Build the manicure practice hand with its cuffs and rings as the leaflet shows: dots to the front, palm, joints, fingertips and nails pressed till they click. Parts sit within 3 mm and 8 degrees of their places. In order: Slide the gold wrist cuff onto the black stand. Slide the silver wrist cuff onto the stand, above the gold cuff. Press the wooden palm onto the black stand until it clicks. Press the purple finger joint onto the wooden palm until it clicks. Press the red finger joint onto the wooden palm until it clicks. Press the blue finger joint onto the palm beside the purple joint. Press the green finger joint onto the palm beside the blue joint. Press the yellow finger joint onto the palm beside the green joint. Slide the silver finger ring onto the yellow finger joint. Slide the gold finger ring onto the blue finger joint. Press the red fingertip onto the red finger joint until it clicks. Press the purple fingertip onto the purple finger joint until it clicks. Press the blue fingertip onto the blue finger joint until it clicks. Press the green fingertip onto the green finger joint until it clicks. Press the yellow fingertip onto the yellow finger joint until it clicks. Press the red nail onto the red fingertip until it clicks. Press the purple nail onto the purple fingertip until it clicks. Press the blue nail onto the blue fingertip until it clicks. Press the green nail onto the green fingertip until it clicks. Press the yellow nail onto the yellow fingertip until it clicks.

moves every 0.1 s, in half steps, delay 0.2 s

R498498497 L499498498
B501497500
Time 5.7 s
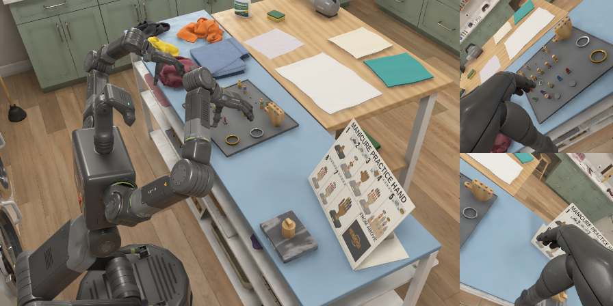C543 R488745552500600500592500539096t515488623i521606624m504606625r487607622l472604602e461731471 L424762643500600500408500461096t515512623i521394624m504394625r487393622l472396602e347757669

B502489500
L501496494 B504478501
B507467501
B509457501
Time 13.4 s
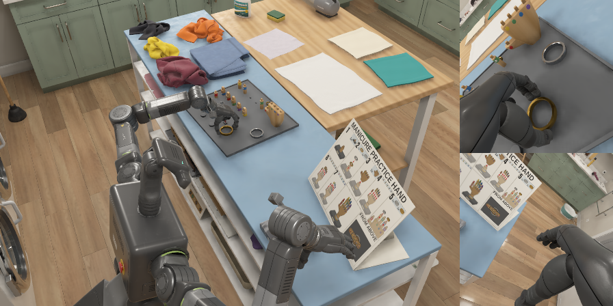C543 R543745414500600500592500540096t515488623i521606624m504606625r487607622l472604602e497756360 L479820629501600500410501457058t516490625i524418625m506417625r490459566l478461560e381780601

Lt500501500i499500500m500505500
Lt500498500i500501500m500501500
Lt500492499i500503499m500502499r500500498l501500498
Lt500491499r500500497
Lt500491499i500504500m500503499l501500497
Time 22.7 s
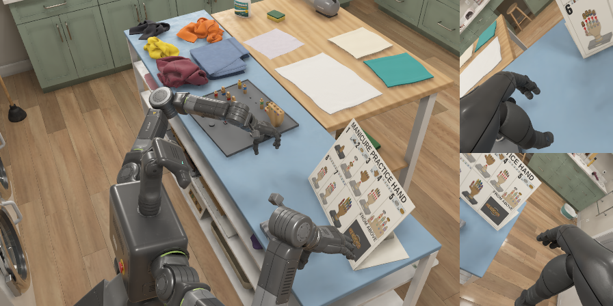C543 R543745414500600500592500540096t515488623i521606624m504606625r487607622l472604602e497756360 L518800581501600500410500457067t515494624i524412626m506412625r490459566l478461559e420761600

L482512607
L481514606
L481520603
L483526596e484514505
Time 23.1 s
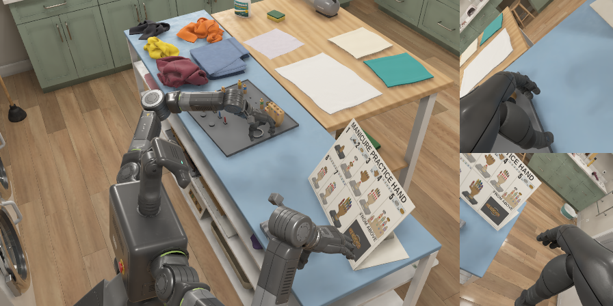C543 R543745414500600500592500540096t515488623i521606624m504606625r487607622l472604602e497755360 L514803603500600500410500457067t515494624i524412626m506412625r490459566l478461559e413767603

L488534573
L491534547
L494524522
hold
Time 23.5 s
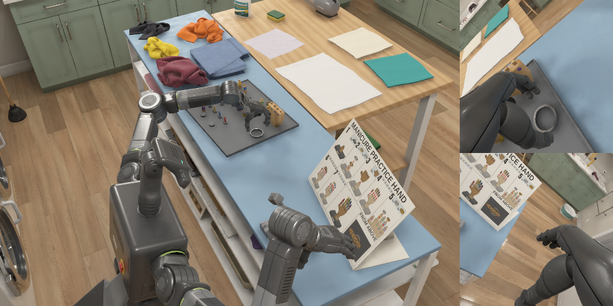C543 R543745414500600500592500540096t515488623i521606624m504606625r487607622l472604602e497756360 L511810621500600500410500457067t515494624i524412626m506412625r490459566l478461559e411770603

hold
L499496498
hold
hold
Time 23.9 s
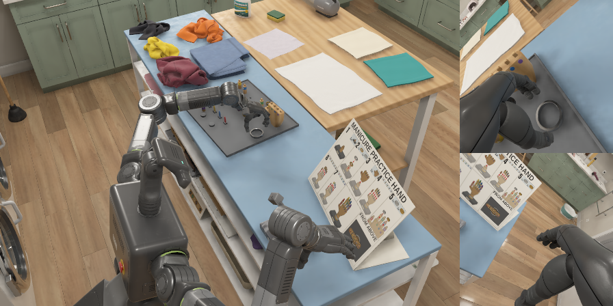C543 R543745414500600500592500540096t515488623i521606624m504606625r487607622l472604602e497756360 L511812623501600500410501457067t515494624i524412626m506412625r490459566l478461559e410770603

hold
L500496497
hold
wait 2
L499512498
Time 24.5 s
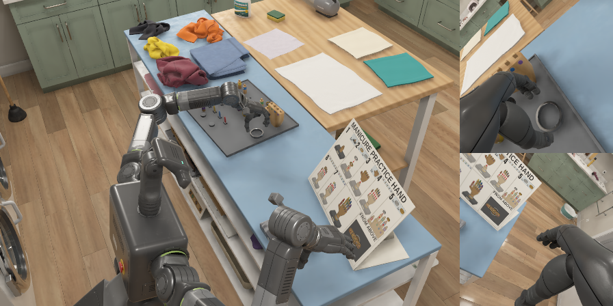C543 R543745414500600500592500540096t515488623i521606624m504606625r487607622l472604602e497756360 L511812623501600500410501457067t515494624i524412626m506412625r490459566l478461559e411770603

L499526498
L499532498
L499528498t500498500i500501500m500503500
L499518498t500495500i500504500m500505500
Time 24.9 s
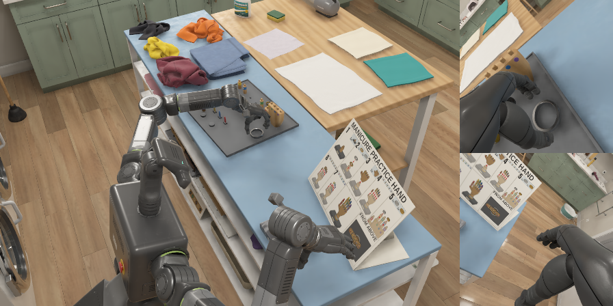C543 R543745414500600500592500540096t515488623i521606624m504606625r487607622l472604602e497756360 L511816623501600500410501457067t515494624i524412626m506412625r490459566l478461559e411771604

L497508500
L497502500t500496500i500504500m500505500
Lt500496500i500504500m500505500
Lt500496500i500504500m501505500
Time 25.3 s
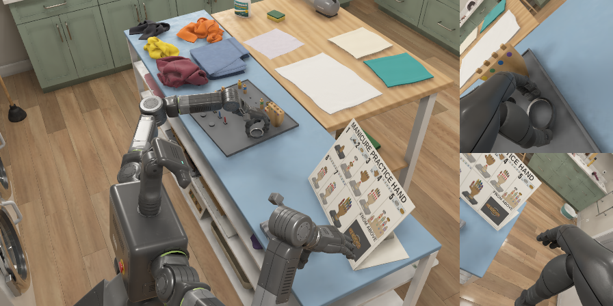C543 R543745414500600500592500540096t515488623i521606624m504606625r487607622l472604602e497756360 L511820623501600500410501457058t515490624i524416626m506418625r490459566l478461559e410773604

Lt500501500i500505500m501500500
Li500505500
Lt500499500i500500499m500501500
Lt500493500i500501500m500503500r500500499l501500499
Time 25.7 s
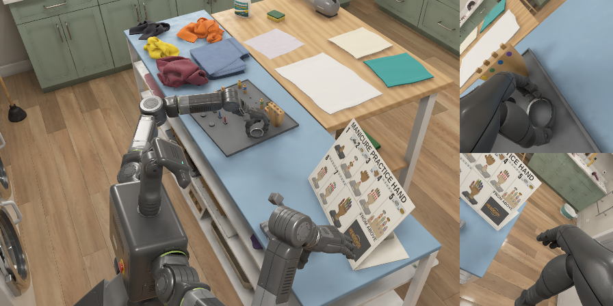C543 R543745414500600500592500540096t515488623i521606624m504606625r487607622l472604602e497756360 L511820623501600500410501457055t515491624i524421626m507419625r490459566l478461559e410773604

Lt500490500i499502500m500504500r500500497l501500497
hold
L499496498i499504499m500505499r500500497l501500497
L499480496r500500497
L501460484l500499498
